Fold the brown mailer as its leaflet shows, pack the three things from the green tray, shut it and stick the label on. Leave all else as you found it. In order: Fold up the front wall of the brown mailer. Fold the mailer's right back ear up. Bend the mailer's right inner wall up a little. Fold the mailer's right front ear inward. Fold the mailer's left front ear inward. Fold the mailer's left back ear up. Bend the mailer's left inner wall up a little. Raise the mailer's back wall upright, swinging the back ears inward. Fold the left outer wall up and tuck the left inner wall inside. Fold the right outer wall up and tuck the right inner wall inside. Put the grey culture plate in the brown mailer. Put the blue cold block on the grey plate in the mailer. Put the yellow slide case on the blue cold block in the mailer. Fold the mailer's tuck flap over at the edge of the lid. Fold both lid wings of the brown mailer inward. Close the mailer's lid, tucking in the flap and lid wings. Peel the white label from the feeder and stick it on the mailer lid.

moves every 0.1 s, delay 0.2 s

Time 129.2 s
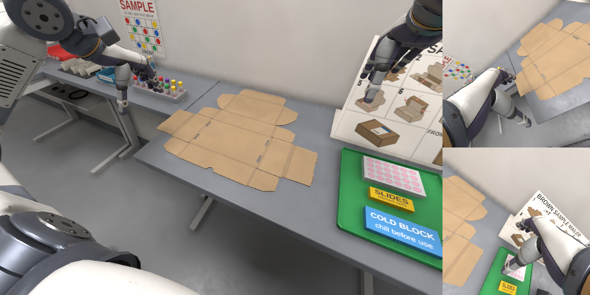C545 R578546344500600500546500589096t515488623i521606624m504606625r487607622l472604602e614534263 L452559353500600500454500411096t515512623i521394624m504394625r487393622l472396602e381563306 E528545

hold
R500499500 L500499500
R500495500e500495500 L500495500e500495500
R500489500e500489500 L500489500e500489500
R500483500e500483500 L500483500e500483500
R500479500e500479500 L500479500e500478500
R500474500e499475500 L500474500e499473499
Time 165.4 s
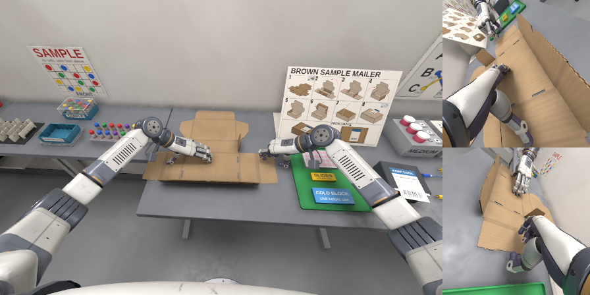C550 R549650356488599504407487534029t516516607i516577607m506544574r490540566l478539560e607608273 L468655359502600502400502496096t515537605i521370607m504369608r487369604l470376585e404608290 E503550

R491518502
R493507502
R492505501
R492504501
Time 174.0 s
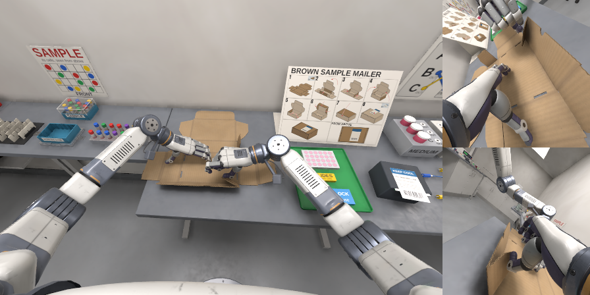C551 R496634336443582494419442491029t516516607i516577607m506544574r490540566l478539560e585618277 L468648358503600501400503493096t515534608i521370607m506372611r487369604l470376585e401606288 E503550

R502488514499507486500e510482518 L486459473503489485500m498498498
R501494511499508483500 L480472459503489486500
R501495511499509483500 L476480450503489486500
R501494510499509483500 L475484445503489486500e454483426
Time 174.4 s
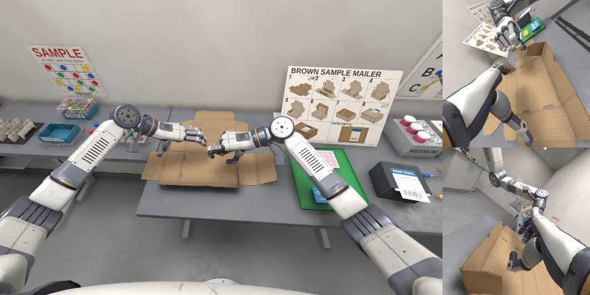C551 R498627343453588496412453497029t516516607i516577607m506544574r490540566l478539560e588611285 L465628352521598507405522479096t515536607i521370607m504370608r487369604l470376585e388605275 E503550

R501494510499509482500 L477486448502490486500e455467431
R501494511500509482500 L485491465501493491500e468468455
R502495512500509482500 L494497486
R502496513499509482500
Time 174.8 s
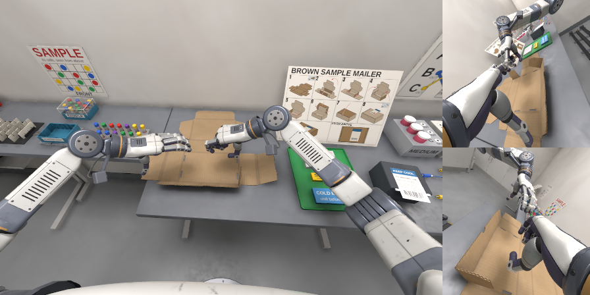C551 R500625347475597499403475508029t516516607i516577607m506544574r490540566l478539560e589604292 L456622332537592515414540467096t515536606i521370607m504369608r487369604l470376585e372595251 E503550

R501496512499508483500
R500497507499505489500
L499500499
hold
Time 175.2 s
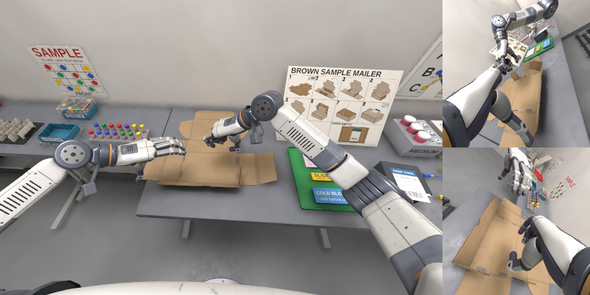C551 R501623351498600500402498520029t516516607i516577607m506544574r490540566l478539560e585597298 L455621330538591515415541466096t515536606i521370607m504369608r487369604l470376585e371594249 E503550

hold
hold
R500500500
hold
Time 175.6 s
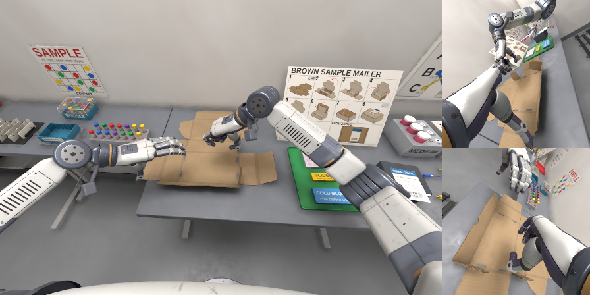C551 R501623352500600500402500521029t516516607i516577607m506544574r490540566l478539560e585597299 L455621331538591515415541466096t515536606i521370607m504369608r487369604l470376585e371594250 E503550

R500499498
hold
hold
hold
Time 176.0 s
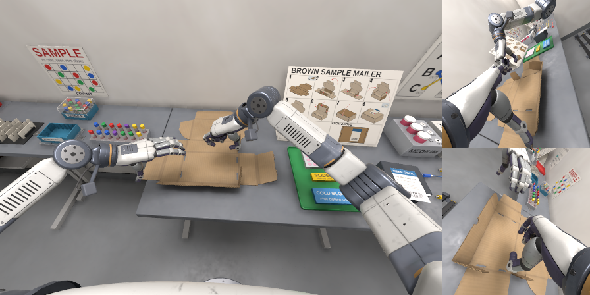C551 R501623351500600500402500521029t516516607i516577607m506544574r490540566l478539560e585597299 L455621331538591515415541466096t515536606i521370607m504369608r487369604l470376585e372594250 E503550

hold
Rt501498503i500503505m500500503r500500501
Rt502492512i500511514m499501518r500498510l501499503
Rt503483516i502522516m498519540r499508536l501499523
Rt498476513i504523511m498549546r497541554l498520545
Rt498481505i505513504m499560532r498567543l491554543
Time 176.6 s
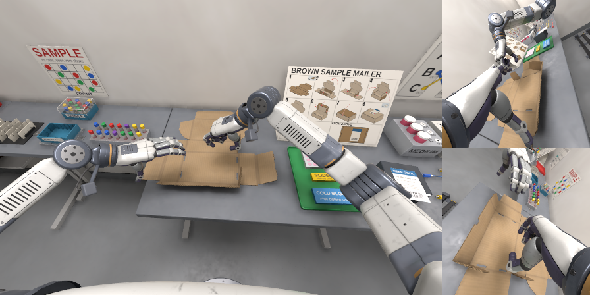C551 R501623351500600500402500521037t517512614i516585617m505543585r490538572l479539561e585597299 L455621331538591515415541466096t515536606i521370607m504369608r487369604l470376585e371594250 E503550

Rt499489500m500546512l492560522
Rt499495499i502502500r500527503l494546499
Rm500507499r500511498l501517494
Rl501508496
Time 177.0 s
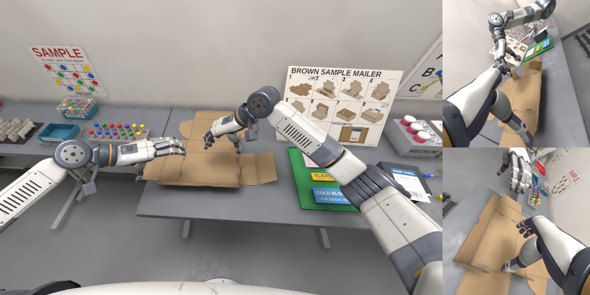C551 R501623351500600500402500521096t516490623i521603625m504603626r488601623l472591608e585597299 L455621331538591515415541466096t515536606i521370607m504369608r487369604l470376585e372594250 E503550

Rl501504498
hold
Rl500502499 Lt501498503i499504504m500510504r500502502
Lt501491508i497511510m500543507r499522509l500508508
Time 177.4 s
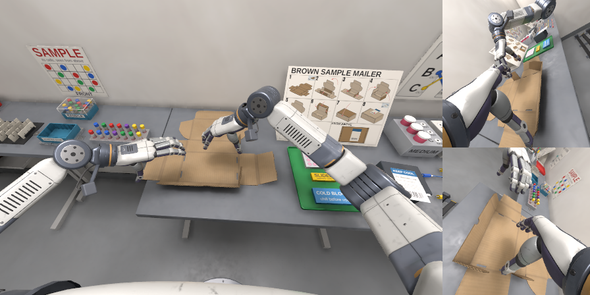C551 R501623351500600500402500521096t515488623i521606624m504607625r488607621l472604602e585597299 L455621331538591515415541466096t515536606i521370607m504369608r487369604l470376585e371594250 E503550

Lt501484513i495519514m501574488r500569501l504541521
Lt501480513i495520513m502571470r502583474l508575504
Lt500484509i497515508m502545463r503564456l508575469
Lm501516476l505545457
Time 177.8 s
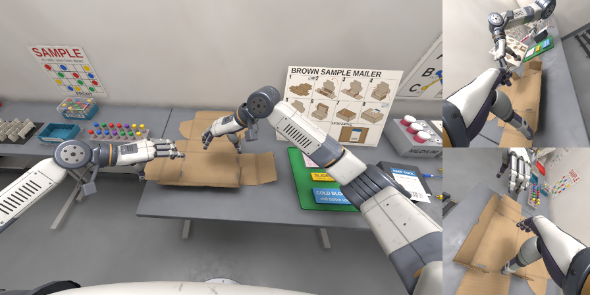C551 R501623351500600500402500521096t515488623i521606624m504607625r488607621l472605602e585597299 L455621331538591515415541466094t516522619i517387620m505439601r487433607l474417606e371594250 E503550

Ll502511468
Lm500502495r501501496l501500492
R500501500t500501500i500497501m500499500r500497500l500498501 L500501500t500498500i500501500r501500495l501500495
R499505499500501500500t500505502i500495502m500498501 L500505499501501499500t500493502i500506502m500501497
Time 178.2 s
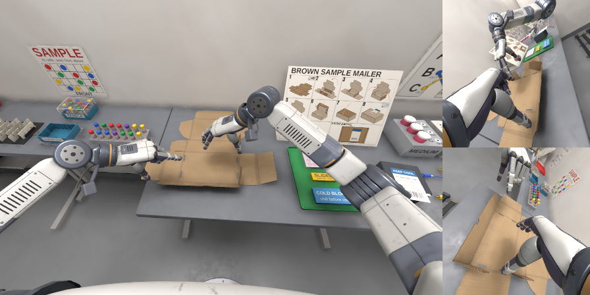C551 R501623351500600500402500521096t515488623i521606624m504607625r488607621l472605602e585597299 L455621331538591515415541466073t515513623i515394624m506456577r490460570l478461562e371594250 E503550

R499510499500502500500i500495501m500494500r500495500l500497502 L500509498501501497500t500495501i500504501m500500499
R498512499500503500500t500509502i500495501m500498500 L499511498501500496500
R498512499t500514502i500494501m500498500r500495500l500496502 L499511498501500496500t500498500i500503500
R497512499501502500500t500502500i500502499m500496500l500497501 L499511498501500497500t500493502i500505501m500500499
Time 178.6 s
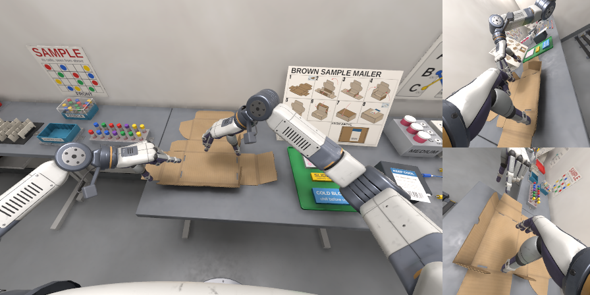C551 R501626351500600499403500523091t515494625i521598627m504602625r488602621l472602604e585598298 L455624330541590516416544467063t515507624i515401626m506457574r490460566l479461559e373597248 E503550

R497513499500502500500t500500499r500494500l500497501 L500511498502501497500t500495500i500500499m501500500
R497512499500503500500t500497499i500506498m500495500l500501500 L500511498502501497500
R498512500t500501499i500498498m500495500r500494500l500496502 L499511498501501496500m500500501
R498512499500502500500t500503500m500495500 L499510498501500496500t499498499i499495498
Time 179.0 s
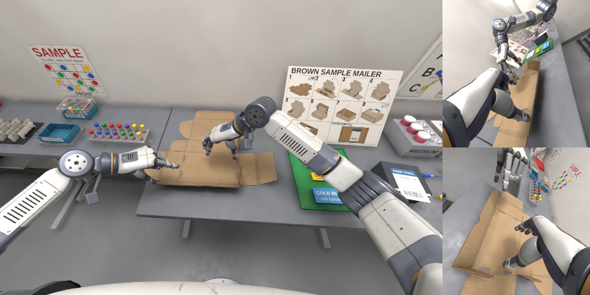C551 R500631351500600500403500526083t515498625i521595627m504598625r488596621l472599605e585601296 L455628329545588517418548469054t515501625i516408627m507457574r490460566l479461559e375600245 E503550

R498513499500502500500t500503500i500502499m500495500r500495500l500494503 L499511498501500497500t499496500i499502498
R498513499500503500500t500504500i500512498m500495500l500496502 L500511498501501497500t500493501i500497500m500500499
R498512500500503500500m500495500r500495500l500494502 L500511498501501497500t501485501i501508501m500500497r500500497l500500498
R499512499t500504500m500495500l501496501 L500511498502501496500t500497498i500499499m501500500r499500500l500499500
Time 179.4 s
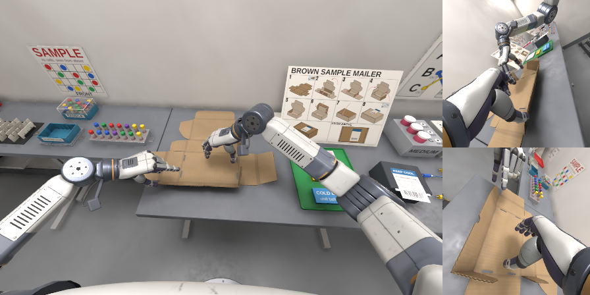C551 R499635350500600500404500529079t515501625i521598626m504592625r488591621l472593608e584603295 L455632329549585518420552470051t515498624i515408627m506456574r490460566l479461559e377604242 E503550

R499512499501502500500t500504500m500495500r500494500l500495501 L499511498t500498494i500506494m500500501r500500501l500500501
R500513500501502500500m500495500l500497500 L499511498501501497500t499502492
R500513500500503500500t500504500m500495500r500495500l500495500 L499511498501500497500t500499493i500505490
R500513500m500495500 L500511498501500496500t500498493i500503492
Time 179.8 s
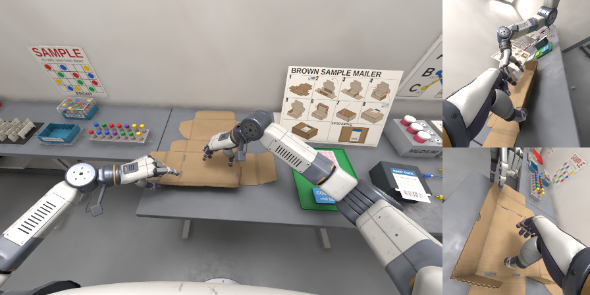C551 R499640350500600500405500532074t515506625i521604625m504586625r488585621l472587609e584605293 L455637328553583519422556472042t515492620i515414623m506457574r490460566l479461560e380608239 E503550

R500513500500502500500t500503500m500496500r500497500l500497500 L500511499501500496500t500495498i500503500r500500499l500500499
R500515500500502500500t500503500 L500511498501501496500t500487496i501511499m500500497r500500497l500500498
R500517500t500503500 L499511498502501497500t500495493i500504493m500500501r499500500l500499500
R500519500t500503500 L499511498502501497500i500501492m500500501r500500501l500500501
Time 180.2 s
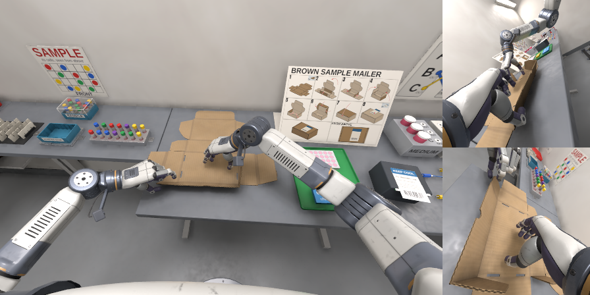C551 R499646350500600500406500535068t515509625i521604625m504581625r488581621l472583609e583607291 L455641327558579520426561473034t515486615i515419619m506456574r490460565l479461559e384612237 E503550

R500518500i500495501m500499500r500504500l500505500 L499510498501501497500t501503495i500497493
R500512500t500512499i500490502m500496499l500504500 L500506499t500501501i500499500m500500499
Rt499503500i500487501m499500500r500499500l500499500 Lt501495499i501506498m500500497r500500498l500500498
Ri500489500m500501500 Lt500498499i500502499m500500499r500500499l500500499
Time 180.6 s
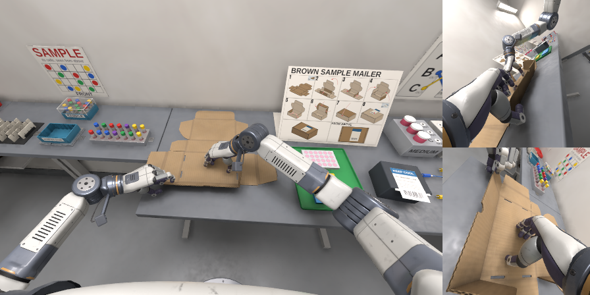C550 R498651351500600500406500535064t515510624i521599626m504580625r488584621l472587609e583609291 L455644327561576521428564475030t516484608i516421610m506456574r490460566l478461560e387615236 E503550

Ri500492499 Lt500495498i500504498m500500498r500500498l501499498
Ri500490500 Lt500493498i501507496m500500497r500500497l501499497
Rt500501500i500495500 Lt500503500i500498499m500500502r500500501l500500501
Rt501514499i500495501m500498500 Lm500500503
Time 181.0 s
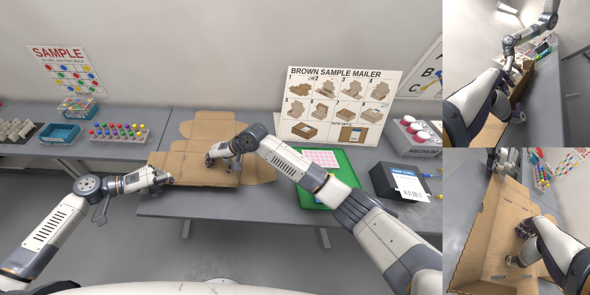C550 R498651351500600500406500535059t515510624i521589625m504579625r488581621l472583609e582609291 L455644327561577521428564475022t516479607i516426608m506456572r490460564l479460558e387615236 E503550

Rt501526496i500489500m500494499 L500501503l500500502
Rt502534494i500485500m500492499 Ll500500501
Rt502529494i500484499
Rt499483502i500493500m500506501
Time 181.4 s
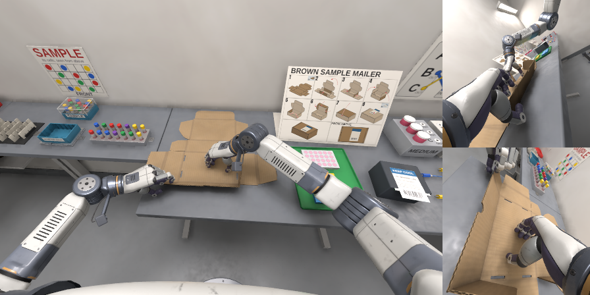C551 R498651351499600500406499535036t516530622i521586626m504575624r488581621l472583609e582609291 L455644327561577521428564475029t516483607i516423608m506456574r490460566l479461559e387615237 E503550

Ri501494500
Ri501494500
Rt499485502
Rt499486501
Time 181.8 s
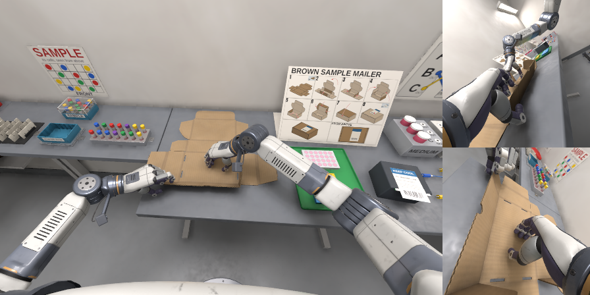C551 R498651351498600501406498535043t516523623i521581625m504580625r488581621l472583609e583609290 L455644327561577521428564475029t516484607i516423608m506456574r490460566l478461560e387615237 E503550

R500501501500500500500t499486501
Rt499485501
Rt499488501
Ri500502500
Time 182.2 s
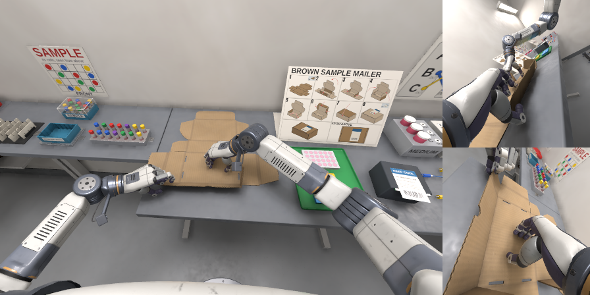C551 R498650351499600501407498535052t515512624i522578625m504580625r488581621l472583609e583609290 L455644327561577521428564475029t516484607i516423608m506456574r490460566l478461560e387615236 E503550

hold
R502503499t500498500
R504507498499500499500t500499500 L501500500
R505510497t500501500 L501500499
R504511498t500501500
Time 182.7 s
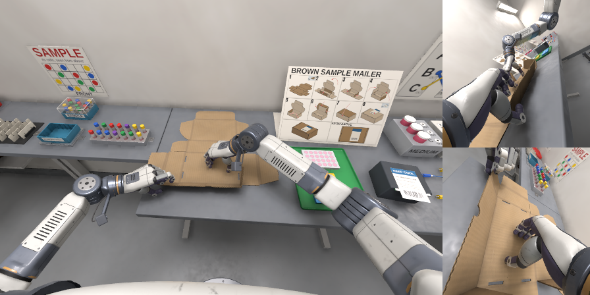C551 R498650351499600501406499535057t515508625i522580625m504580625r488581621l472583609e583609290 L455644327561577521428564475029t516484607i516423608m506456574r490460566l478461560e387615236 E503550

Rt501501500
Rt501502500
Ri499499500
Rt501503500 L500500502
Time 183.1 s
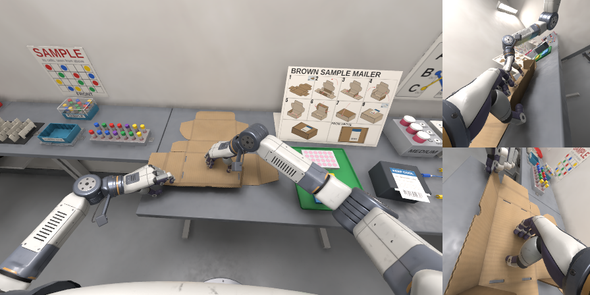C550 R498651351500600500406499535056t514510624i521581625m504581625r488581621l472583609e583609291 L455644327561577521428564475029t516484607i516423608m506456574r490460566l478461560e387615237 E503550

L502494510499503502500
Rt502504500 L505487521498508505500
Rt502505500 L510482529498512507500
L516481529499514506500
Rt503506501i500498500m499499501 L525483523499514504500
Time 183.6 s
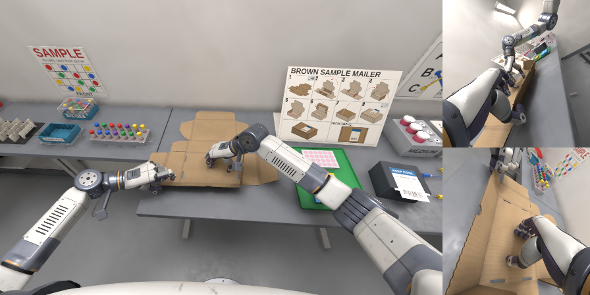C550 R499651351499600500406499535056t514510624i521581625m504581625r488581621l472583609e583609291 L457641332559579516423561479030t516484607i516423608m506456574r490460566l478461560e386613248 E503550

R502510499 L533486517500514501500
Rt503507501 L537493508500514500500
L537499500500514500500
Rt504508500 L536504492499513500500t499498499
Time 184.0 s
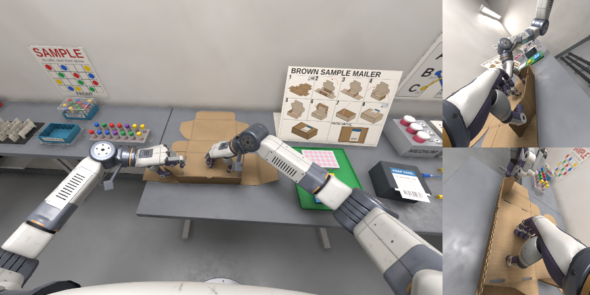C550 R499650351500600500406500535055t514510625i521580625m504581625r488581621l472583609e583609291 L467635339557582504418557494030t517485607i516423608m506456574r490460566l478461560e392614265 E503550

Rt505510500 L534509486499512499500t498497499
Rt505511500i500503501 L527512484500510499500
Rt505511499i500504501m500504501 L517513485500508499500t498498499
Rm500504501 L508510488500506500500
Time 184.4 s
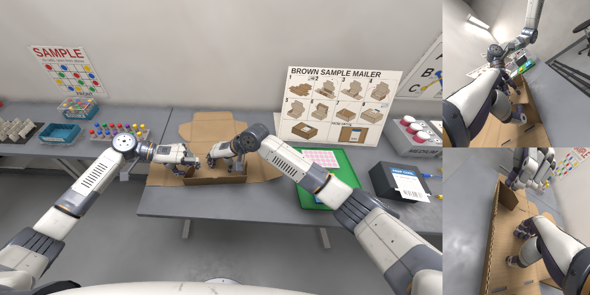C550 R499650351500600500406500535052t514511625i521577625m504577625r488581621l472583609e583609291 L479636335557582494418557508029t516484607i516423608m506456574r490460566l478461560e398617271 E503550

Rt504509499i500504500 L503507493
Ri500505500m500505500 L499495505
Ri500506501m500505501 L496482517t501501500
Rt502504500i500506501 L494472526500500499500
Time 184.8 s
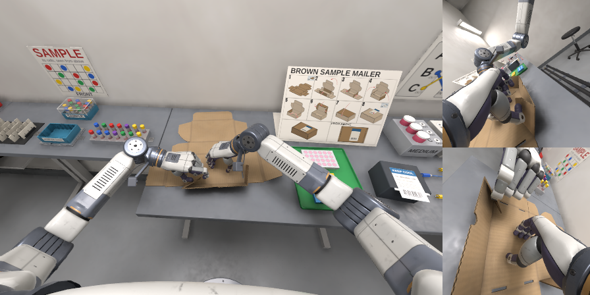C550 R499650351499600500406499535047t516516624i521577625m504578625r488581621l472583609e583609291 L482639330556582491419557514028t514482606i516423608m506456574r490460566l478461560e399617271 E503550

L493471527t501502500e500487524
Rt501502500i501507500 L484480531499497503500
Rt501501500i501508500m501503500 L472493536499493508500t501501500
Rt500500501 L464503540499490511500
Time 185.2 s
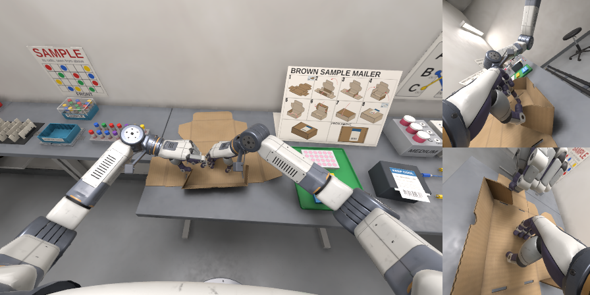C550 R499650351499600500406499535047t517518624i521578626m504581625r488581621l472583609e583609290 L480629339556582491419557514029t515483607i516423608m506456574r490460566l478461560e399612279 E503550

Rt500499501 L463506541499489512500
L466510542499489512500
Rt500499501i500501500 L469514542500489512500
Ri499500500m500501501 L473519544500489513500
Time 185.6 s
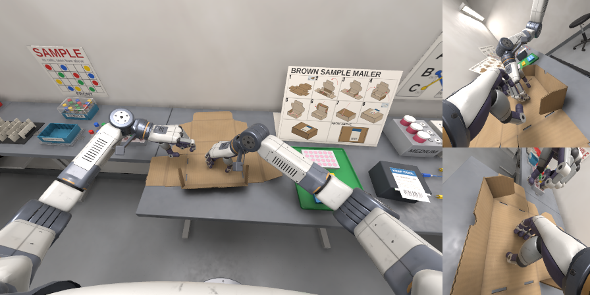C550 R499650351500600500406500535052t516516624i522584626m505582625r488581621l472583609e583609291 L466629354545589496411545502029t516484607i516422608m506456574r490460566l478461560e397606286 E503550

Rt499498500i500499500m499500501 L475522544500489513500
Ri500498500 L477523543499489512500
Rt499497500m499500501 L480525540499489512500
Ri500498499m500500501 L488529530500489513500
